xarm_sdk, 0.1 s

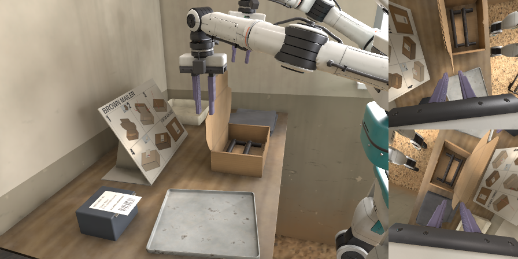R 562 -162 352, 13 2 -99, 95 29 13, 40. L 601 147 251, 0 -4 -100, -100 -3 0, 30. Base. Camera 328 921 537, 34 -85 -39, -93 -36 -5
right.set_servo_cartesian([562.5, -161.9, 351.5, 172.7, 0.9, 107.0])
right.set_gripper_position(265)
left.set_servo_cartesian([601.1, 146.6, 251.2, 180.0, -2.2, -88.2])
left.set_gripper_position(202)
base.move(0.0, 0.0, 0.0)

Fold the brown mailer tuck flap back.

right.set_servo_cartesian([597.4, -124.1, 348.7, 171.2, 0.2, 95.7])
left.set_servo_cartesian([601.7, 146.4, 250.7, 180.2, -2.0, -88.2])
